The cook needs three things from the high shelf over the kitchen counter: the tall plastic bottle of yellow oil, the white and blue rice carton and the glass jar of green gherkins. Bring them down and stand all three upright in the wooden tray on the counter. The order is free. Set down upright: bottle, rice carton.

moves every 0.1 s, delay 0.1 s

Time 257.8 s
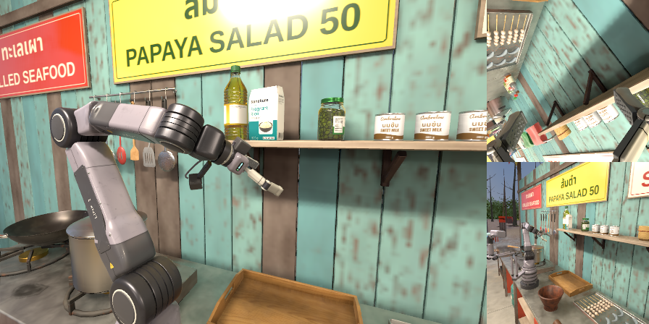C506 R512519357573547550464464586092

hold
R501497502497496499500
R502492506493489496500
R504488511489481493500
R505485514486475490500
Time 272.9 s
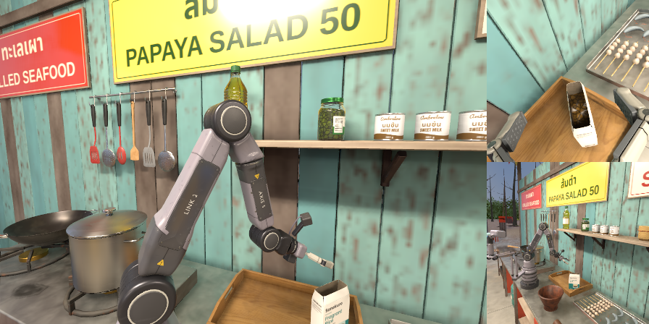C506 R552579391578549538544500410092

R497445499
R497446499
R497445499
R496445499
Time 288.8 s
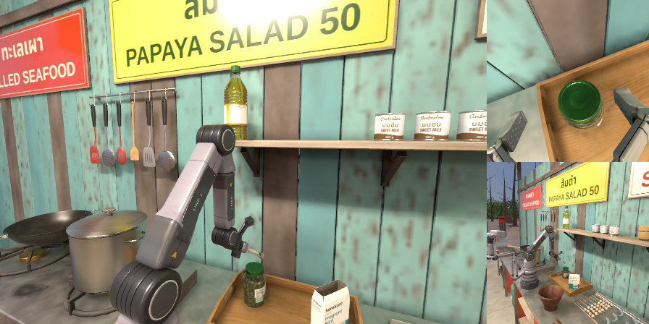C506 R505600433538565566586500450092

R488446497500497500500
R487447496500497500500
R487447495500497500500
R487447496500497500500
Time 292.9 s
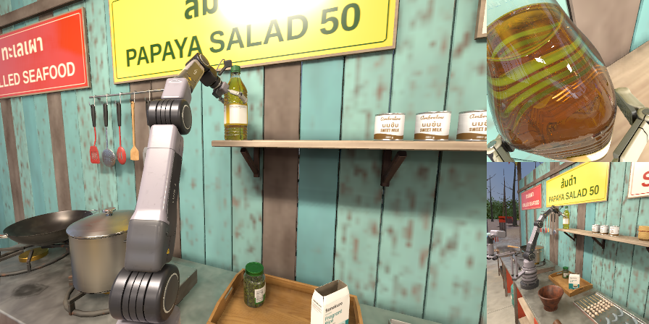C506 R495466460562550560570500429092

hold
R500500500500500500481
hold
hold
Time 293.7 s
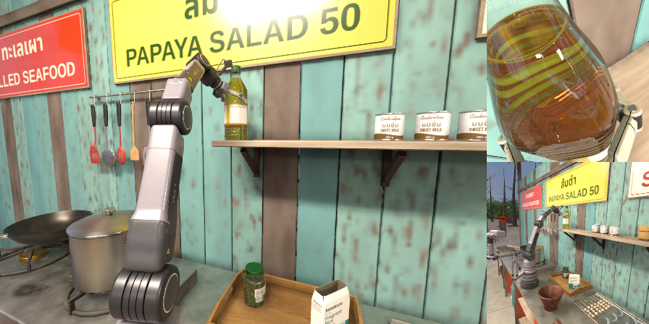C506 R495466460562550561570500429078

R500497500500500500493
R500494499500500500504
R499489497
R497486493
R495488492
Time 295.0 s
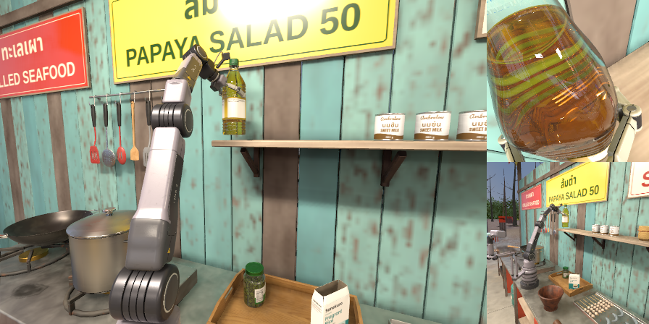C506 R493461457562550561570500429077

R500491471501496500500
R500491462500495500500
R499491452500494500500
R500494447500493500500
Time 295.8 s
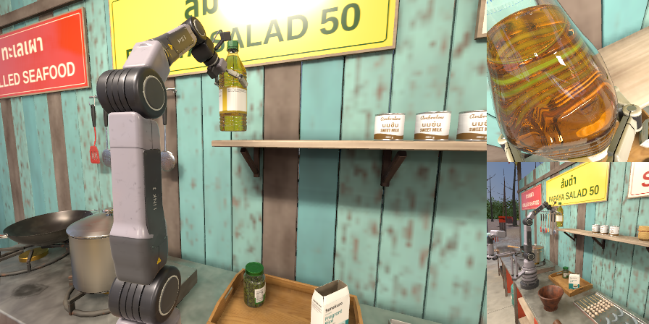C506 R493459424553550569580500439077

R509532469
R511539478
R513545485499501501500
R515549489499502500500
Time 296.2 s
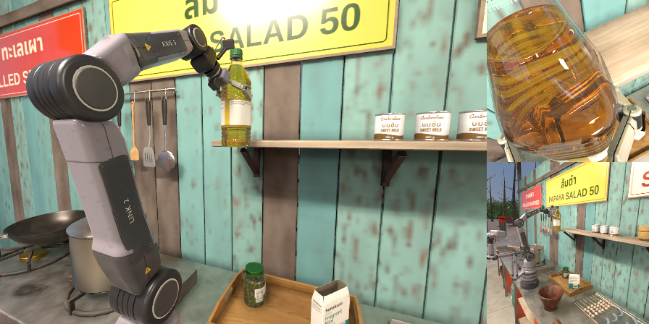C506 R497475410552550569580500440078

R515550492500502500500
R515551494500503500500
R516551496500503500500
R516550498500503500500
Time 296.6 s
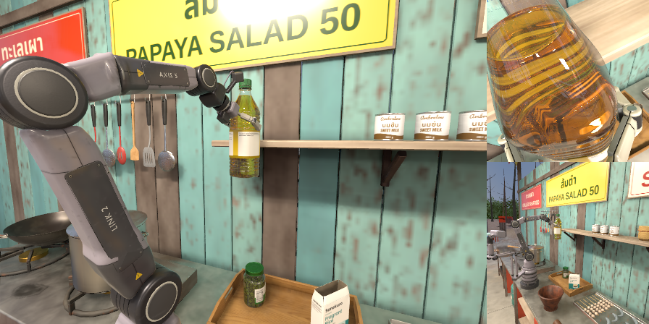C506 R503497407555550567578500437078

R517551500500503500500
R517551501500504500500
R518551502500504500500
R518550504500503500500
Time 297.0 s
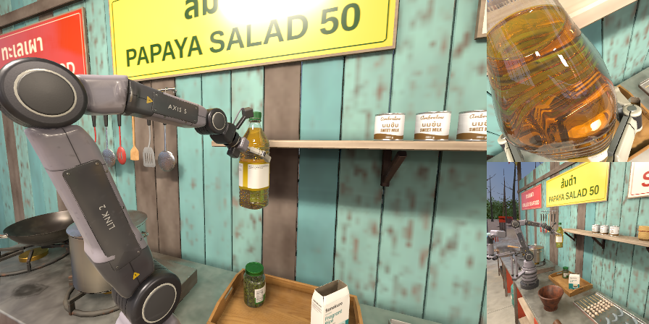C506 R510517407558550565575500434078

R518550506500503501500
R519550508500503501500
R520549509499502500500
R520549510499502500500
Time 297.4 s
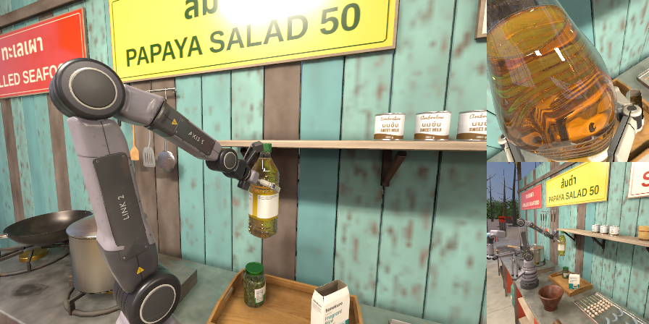C506 R519542410561550562571500430078

R519549511500502500500
R519550512500502500500
R519549513
R519549514500501500500
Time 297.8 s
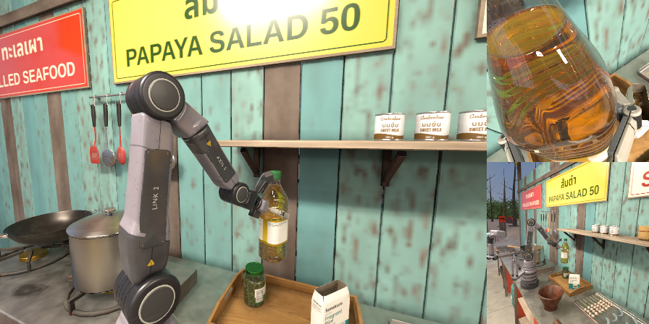C506 R527563414563550560569500428078

R519550513
R518550513500501500500
R516551512
R515552512500501500500
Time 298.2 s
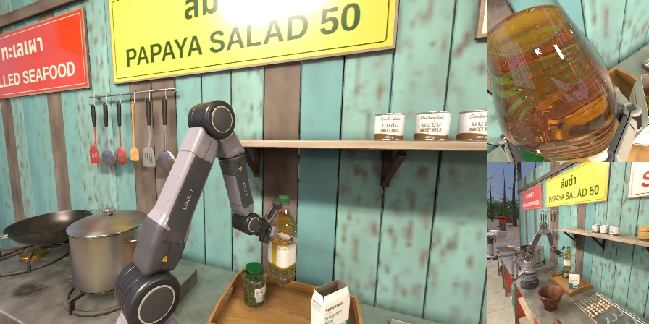C506 R534582419563550559568500427078

R512551509
R510550508
R506543505
R503535503
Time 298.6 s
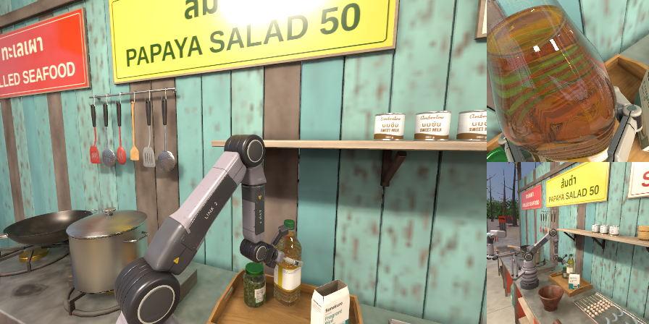C506 R540607423564550558568500426078

R500525501
R499518501
R499512500
R500509500
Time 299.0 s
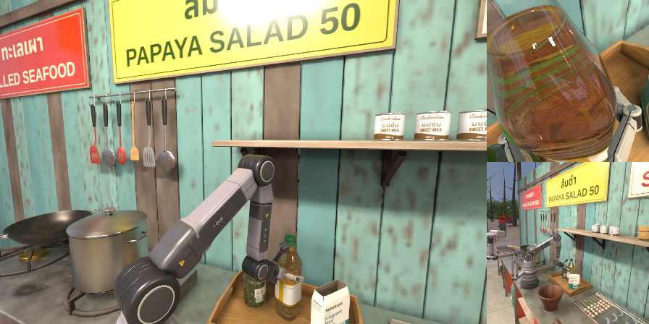C506 R541617423564550559568500426077

R500504500
hold
hold
R500506500499500501514
hold
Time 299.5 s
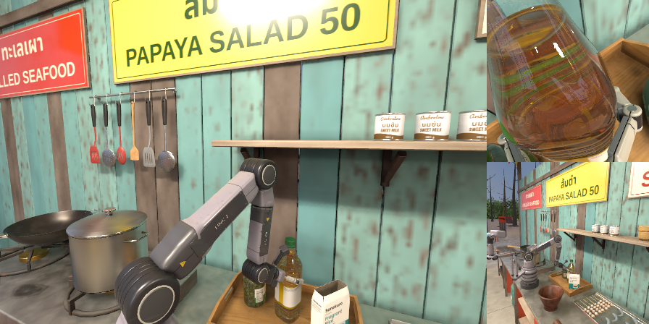C506 R541618423564549559568500426078

hold
hold
hold
hold
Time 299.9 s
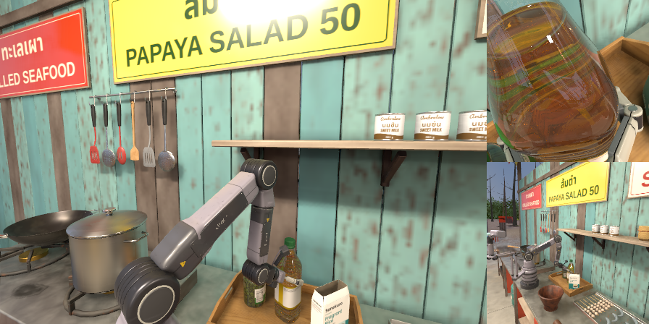C506 R541620423564550559568500426083

hold
hold
R498499499
R494495495499500501500
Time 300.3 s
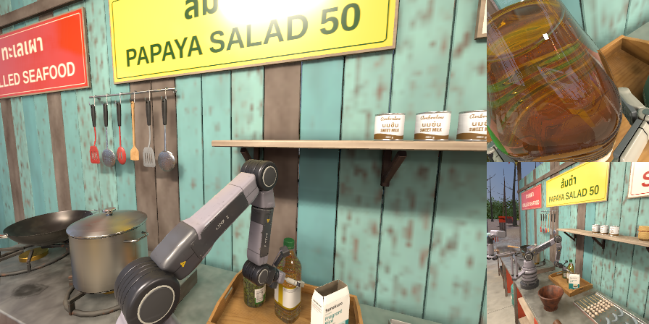C506 R541620423564550559568500426092

R490490491499500502500
R486485487498500503500
R484480484497500504500
R484474484494500506500
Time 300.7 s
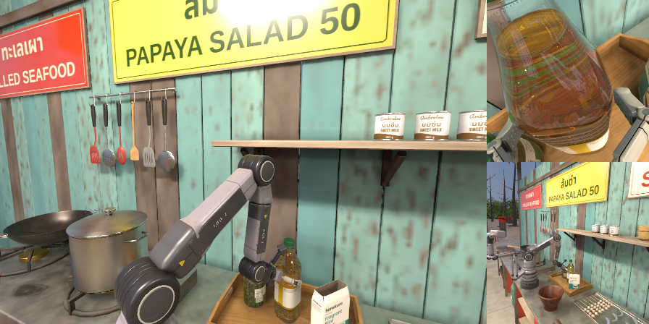C506 R537616420562553558568500426092

R486469487492500508500
R491463492492500508500
R496460496493500508500
R495457496494500507500
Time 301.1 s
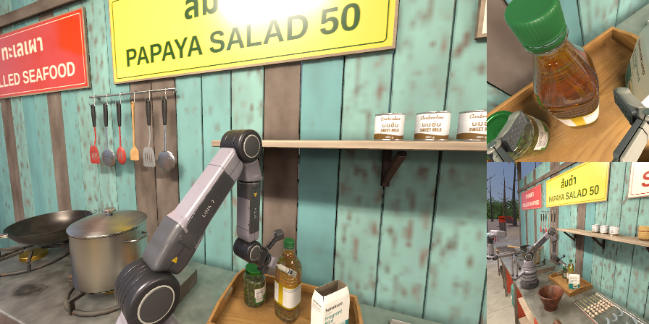C506 R531601414556565551568500426092

R492457493494500506500
R491458492495500505500
R493461493495500505500
R495469495496500504500
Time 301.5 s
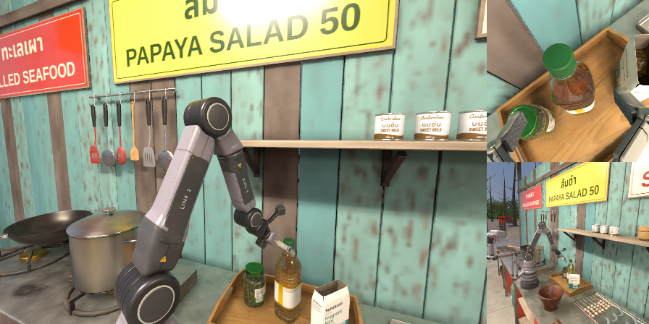C506 R528583412550573546568500426092

R495477496497500503500
R497488498
R499496499
hold
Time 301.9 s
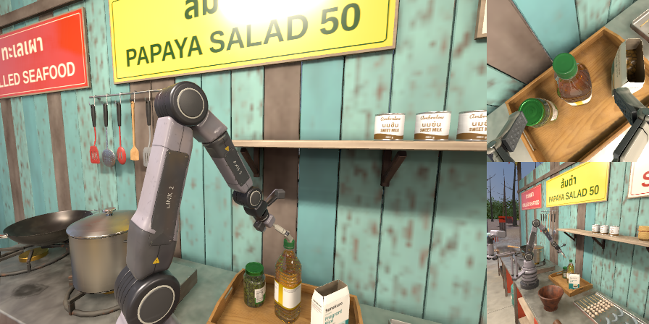C506 R526575410547576544568500426092

hold
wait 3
R501501501
hold
hold
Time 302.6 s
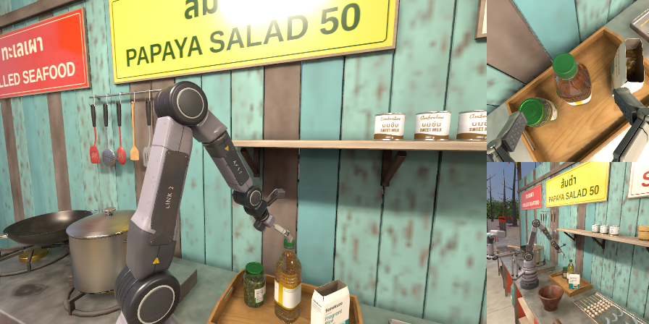C506 R527575410547577543568500426092

hold
hold
hold
hold
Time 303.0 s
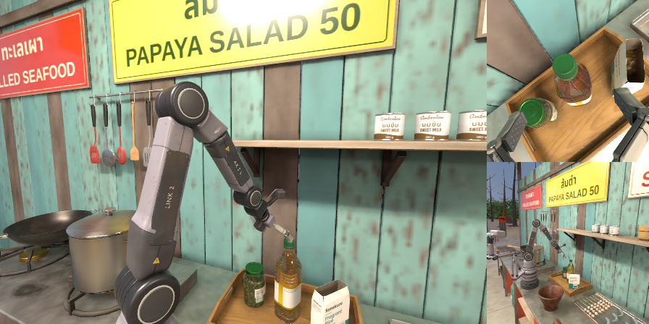C506 R527575410547576544568500426092

hold
hold
hold
hold
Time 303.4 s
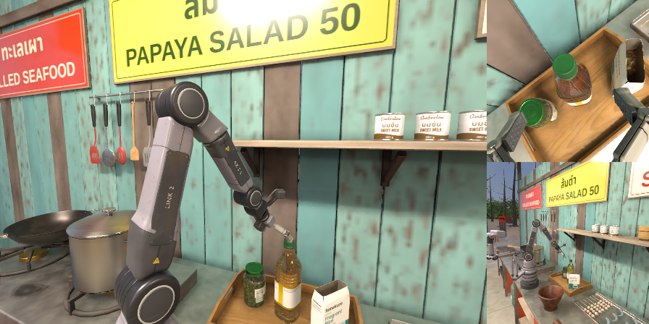C506 R527575410548576544568500426092

done
